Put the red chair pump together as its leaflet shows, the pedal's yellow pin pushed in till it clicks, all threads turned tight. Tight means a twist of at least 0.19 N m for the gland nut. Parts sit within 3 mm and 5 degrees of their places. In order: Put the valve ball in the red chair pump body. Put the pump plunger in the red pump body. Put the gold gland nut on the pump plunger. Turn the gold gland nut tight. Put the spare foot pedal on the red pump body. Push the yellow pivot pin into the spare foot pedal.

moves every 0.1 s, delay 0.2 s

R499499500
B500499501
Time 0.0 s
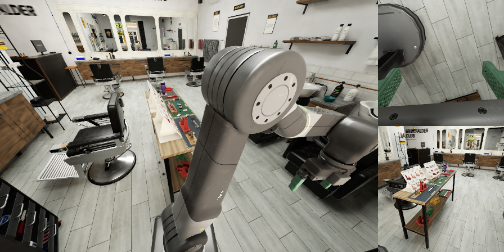C535 R602609311500600500600500508110e517516295

R499500500 B500497503
B501493505
B501489508
B501486511
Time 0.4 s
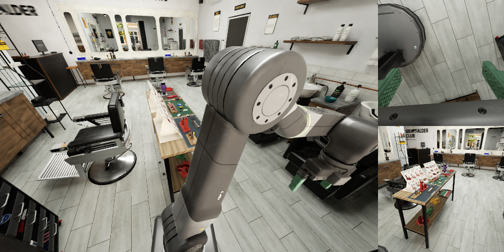C535 R602609311500600500600500508110e518516295

B501483514
B501479517
B502475520
B503472522
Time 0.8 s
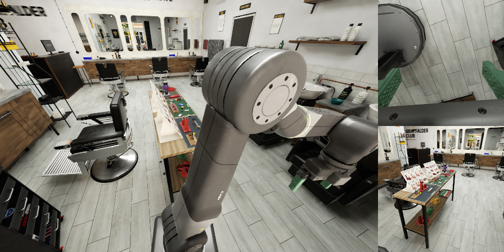C535 R602609310500600500600500508110e518516295

B503470524
B503467527
B503463530
B503460532
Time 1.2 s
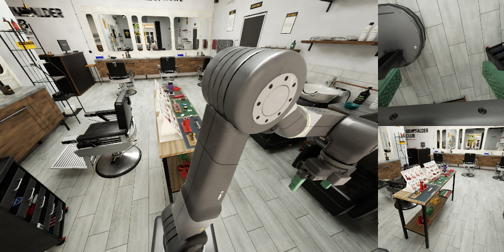C535 R602609311500600500600500508110e518516295

B504457534
B505455537
B505452539
B505449541
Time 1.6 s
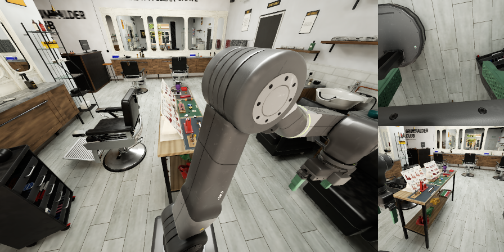C535 R602609311500600500600500508110e517516295

B505447543
B506444545
B506442547
B506440549
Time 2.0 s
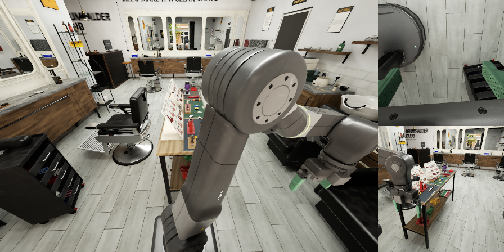C535 R602609311500600500600500508110e518516296

B507438550
B507436551
B508435553
B508433555
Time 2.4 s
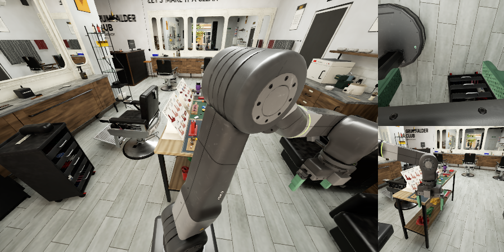C535 R602609311500600500600500508110e517516295

B508431555
B508430556
B508429558
B508428559
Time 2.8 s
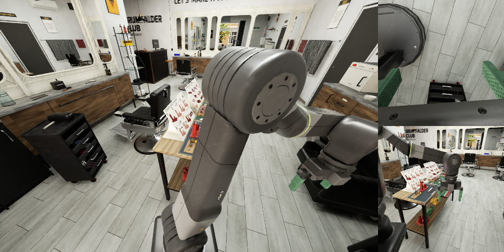C535 R602609311500600500600500508110e517516296

B508427559
B509427559
B509426560
B509425560
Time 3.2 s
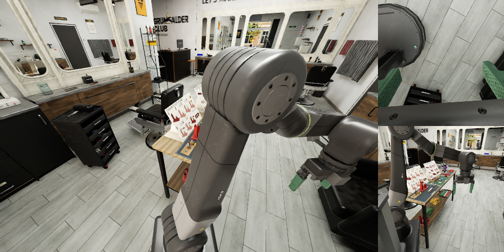C535 R602609311500600500600500508110e517516296

B509425560
B509426560
B509426560
B509426560
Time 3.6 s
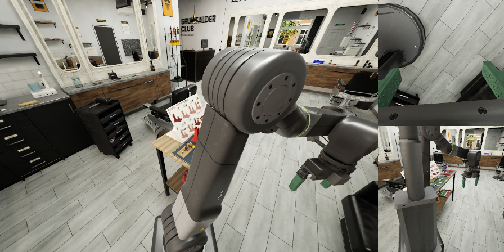C535 R602609311500600500600500508110e517516295

B508426560
B508427559
B509428558
B509429558
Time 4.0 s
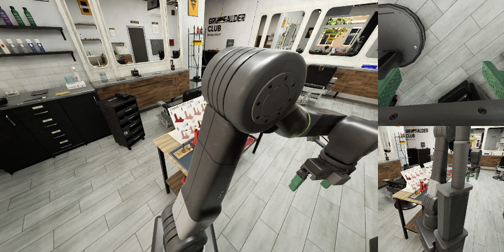C535 R602609311500600500600500508110e517516296

B508430557
B507431556
B507432555
B508434554
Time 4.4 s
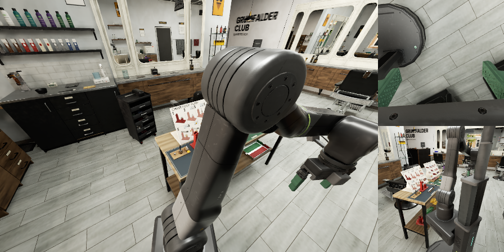C535 R602609311500600500600500508110e517516295

B508435552
B507437550
B506439549
B506442548
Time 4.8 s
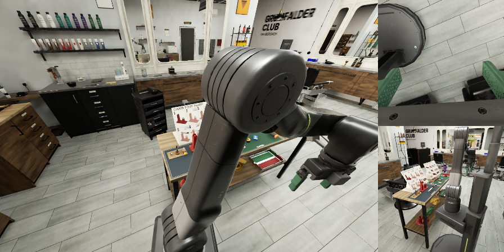C535 R602609310500600500600500508110e517516295

B506444546
B506446543
B505448541
B505451540
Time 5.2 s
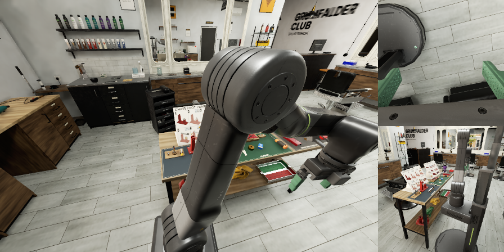C535 R602609311500600500600500508110e517516295

B504454538
B504456535
B504459533
B504462531
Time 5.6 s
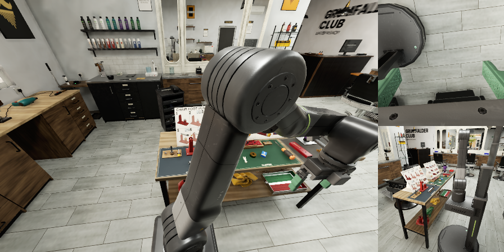C535 R602609311500600500600500508110e517516295

B503465528
B503468525
B502472523
B502475520
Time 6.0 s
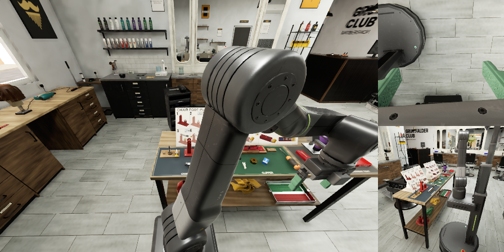C535 R602609311500600500600500508110e517516295

B502478518
B501481515
B501485512
B501489509
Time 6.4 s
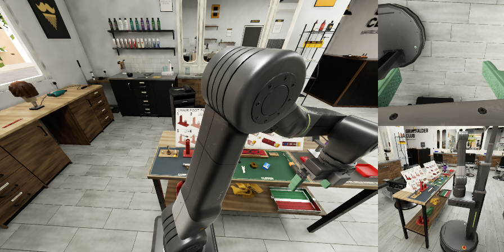C535 R602609310500600500600500508110e517516295

B501492507
B500495504
hold
hold
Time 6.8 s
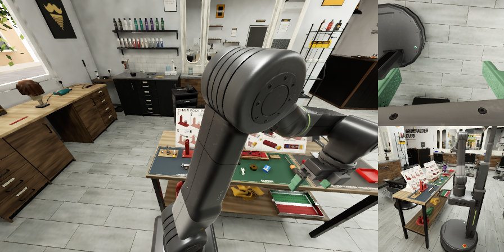C535 R602609310500600500600500508110e517516295

hold
hold
R492502505500501500500
R483504511500503500500
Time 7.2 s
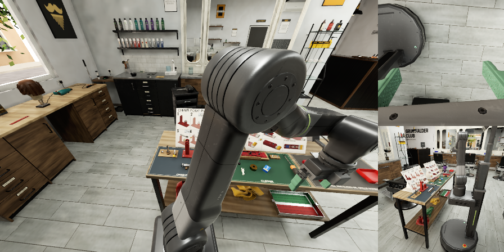C535 R602609310500600500600500508110e517516295

R471506519500505500500
R462509525500507500460
R457510528500508500460
R456510529500508500460
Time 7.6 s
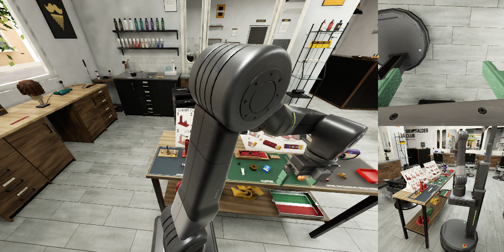C535 R590612318500600500600500501110e510515295

R456511529500508500500
R456511529501508500460
R456511529501508500460
R456511529500509501462
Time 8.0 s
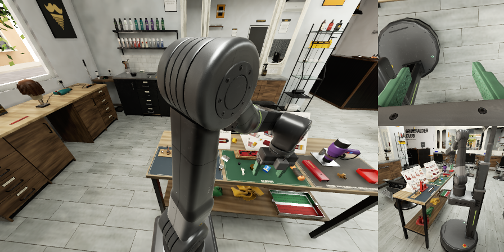C535 R572617331501600500599499488070e501513292

R456511529500509501500
R457511529501508501500
R457511529501508500500
R456511529501508500500
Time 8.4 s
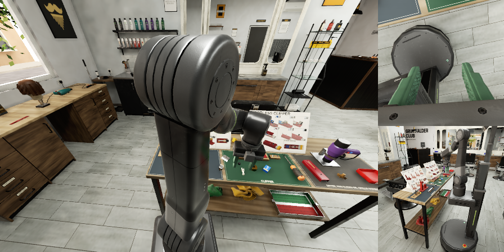C535 R553622344500600499597500475034e496513291

R456511529501508501500
R457511530501508501500
R457511530500508501500
R456511530500508501500
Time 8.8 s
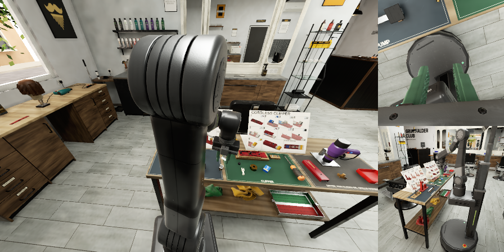C535 R534627356501600500593499463032e495513293

R456511530501508501500
R456511529501508501500
R457511529501508501500
R457511530501508501500
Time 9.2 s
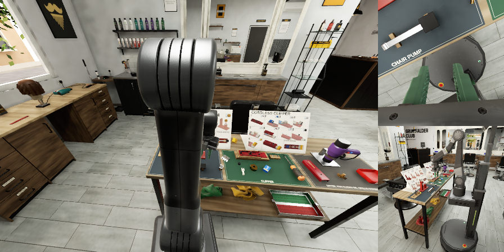C535 R514632369500600500588500452032e494514302

R457511530500509501500
R456511530500509500500
R456511530501508500500
R457511529501508501500
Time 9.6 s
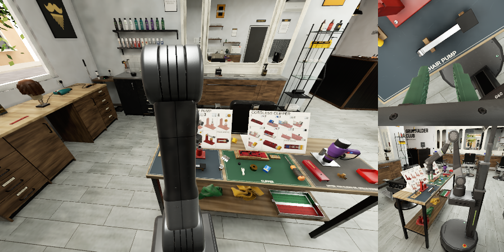C535 R495637382501600499581499441032e489517314

R457511529501508501500
R457511530500508501500
R457511530500508501500
R457511530501508501500
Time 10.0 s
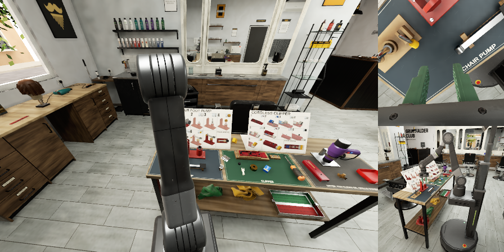C535 R476642395500600500573499431032e480522326

R459512528501508501500
R462512525500508500500
R467513523500507500500
R471513520501506501500
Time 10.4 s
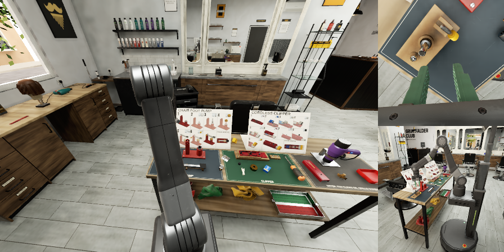C535 R458648407500600499564499423032e470529338

R479510514501505501500
R488505508
R495502503
hold
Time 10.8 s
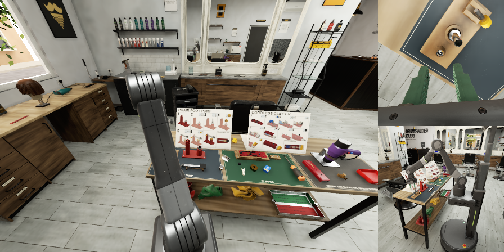C535 R449653414500600500558500419032e465535344

R501500499500501500500
R501499499
hold
hold
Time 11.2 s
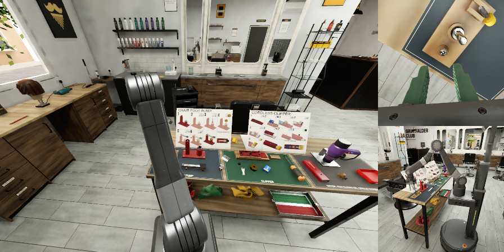C535 R448653414500600500557500418032e464535344

hold
R501499499
R502499498
hold
R501499499
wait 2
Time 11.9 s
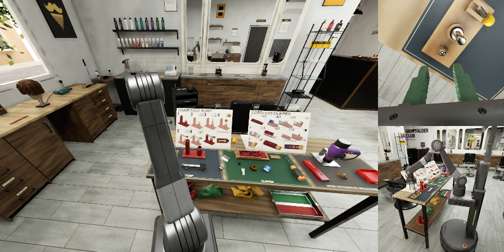C535 R449653414500600500557500418032e464535344

R500503499
R500508499
R501516499
R501521499
R501524498
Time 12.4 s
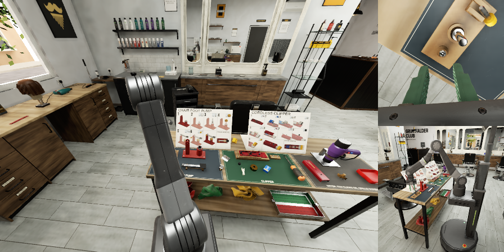C535 R448657414500600500557500418032e463537346

R501525498
R501525498501499501500
R501523498
R501517498500500500500
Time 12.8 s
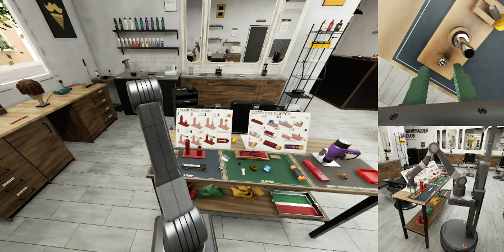C535 R449668413500600500558500418032e461542351

R500510499
R500504499
R501501499
hold
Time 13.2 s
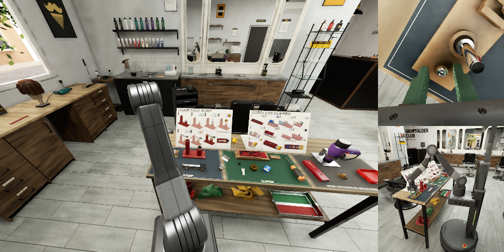C535 R449674413500600500558500418032e460544353

R501499499500500500477
hold
hold
hold
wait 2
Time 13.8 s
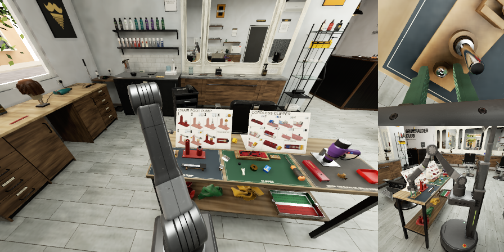C535 R449674413500600500558500418016e460544354

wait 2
R500496500
R500490500
R501481499
R503473498
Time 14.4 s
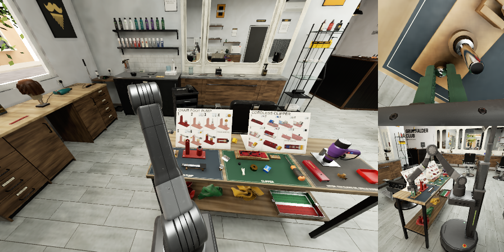C535 R449672413500600500558500418015e460543353

R505463499
R507456499
R511452498
R516452498
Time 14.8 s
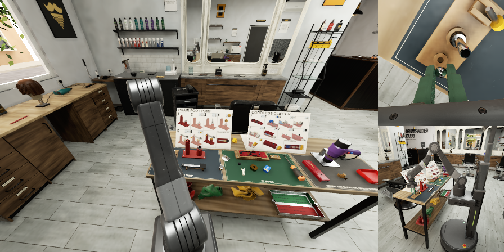C535 R450659413500600500558500418015e465536345

R525458498
R534467497
R543474496
R548478496
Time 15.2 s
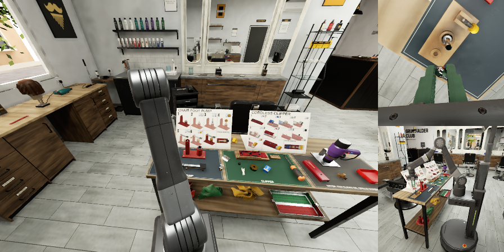C535 R458640412500600500558500419015e473528336

R550479496
R550481496
R548485496
R545490496
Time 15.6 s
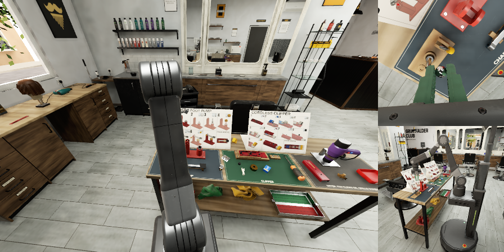C535 R479630411499600500558501419015e483523331

R541499497
R537508497
R533518497
R530527497
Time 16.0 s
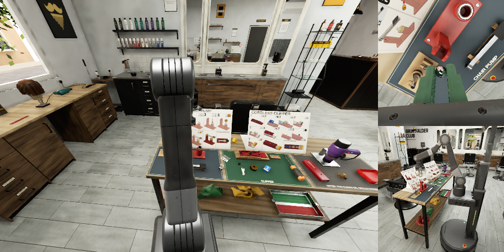C535 R498628410499600500558500418015e490523331

R527535498
R524539498
R518532498
R511521498
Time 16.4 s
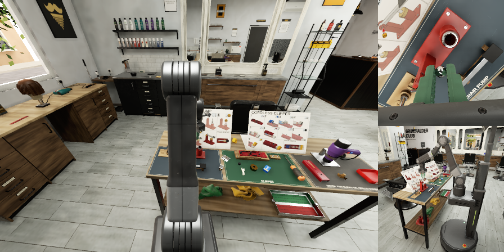C535 R511641409500600500558500419015e494527339

R505510497
hold
hold
hold
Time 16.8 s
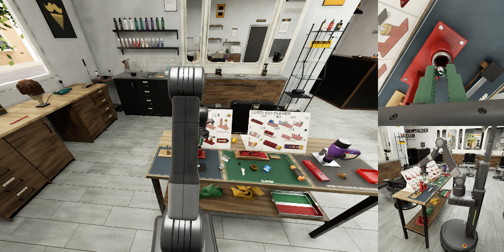C535 R516650409500600500558500419015e496529342

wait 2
R499499500
hold
R499499499
hold
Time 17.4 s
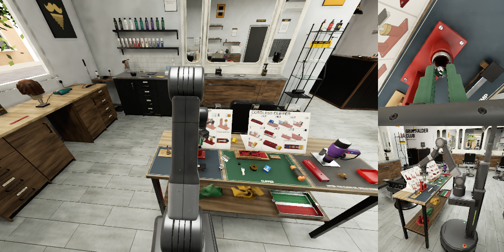C535 R516649409500600500558500418015e496529342

hold
R500502499
R500505499
R500509499
R500512498
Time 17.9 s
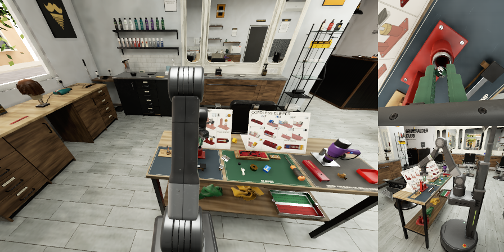C535 R516651409500600500558500418015e496530343

R500510498
R500506498
hold
hold
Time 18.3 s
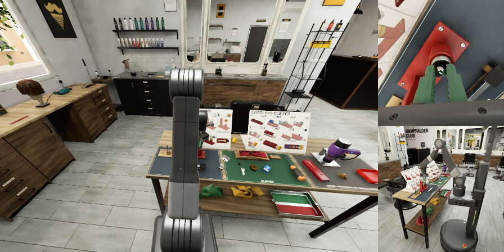C535 R516655408500600500558500418015e496531345

hold
R499500499500500500511
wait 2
R500499499
hold
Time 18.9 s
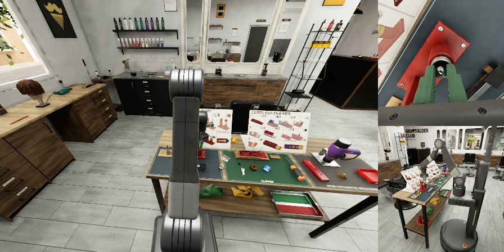C535 R515655408500600500558500418015e496531346

hold
R500497499
R500495499
R499490499
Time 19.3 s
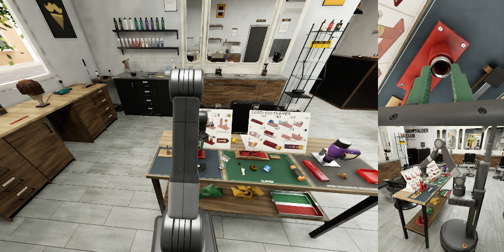C535 R516655408500600500558500418026e496531345

R497483500
R491477500501500500505
R482472500
R474471500
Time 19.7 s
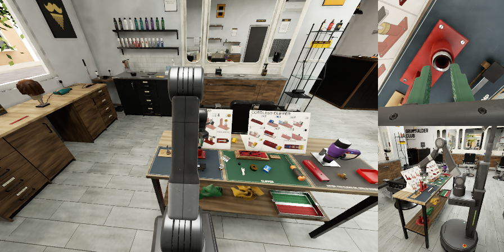C535 R514648409500600501558501418026e495529341

R468473501
R463481502
R460490501
R459499501
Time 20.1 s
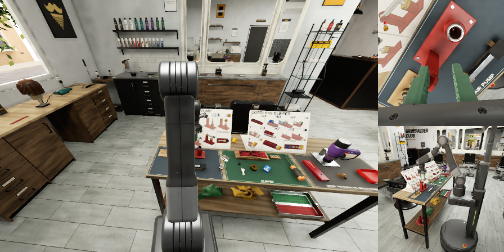C535 R500637410500600501558501418031e489525335

R458507502
R457514502
R457519502
R457523502
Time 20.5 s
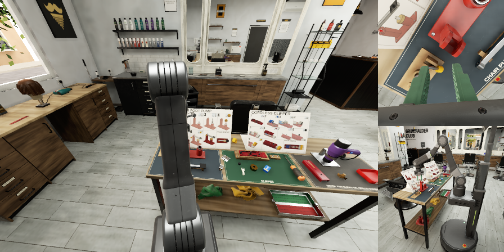C535 R482640411500600501558500418031e481526336

R457524502
R464521501
R475515500
R486508500
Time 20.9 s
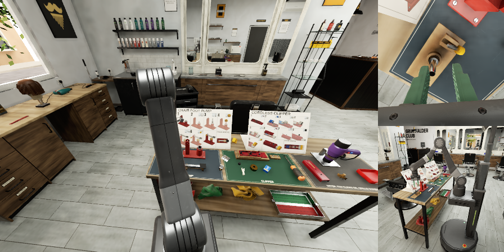C535 R464650412500600500558500418031e472531342

hold
hold
R501499499
hold
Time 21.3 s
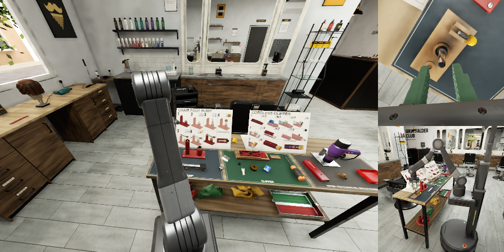C535 R460653412500600501558501418031e470533343

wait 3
R501499499
hold
hold
R501504499
R501509499
R501516499499500500500
R501521499
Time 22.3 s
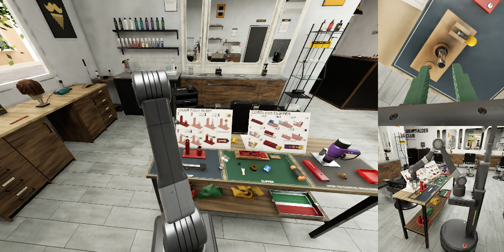C535 R460654412500600501558501418031e470533344

R501518499
R501512499
hold
R500501499
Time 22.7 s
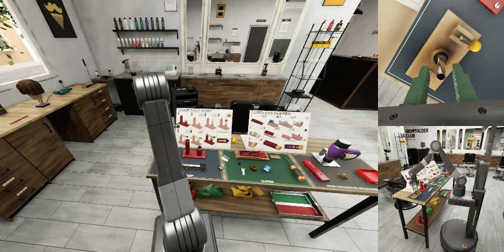C535 R460662412500600500558500418031e468537348

R500499499500500500469
hold
hold
hold
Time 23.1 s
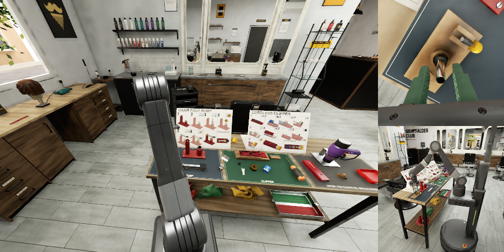C535 R460663412500600500558500418027e468537348

hold
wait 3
R501495499
R501488499
R501479499
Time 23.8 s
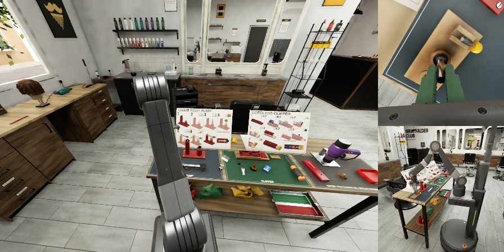C535 R460662412500600499558500418011e468537348

R502472499
R505469499
R509467499
R515467499
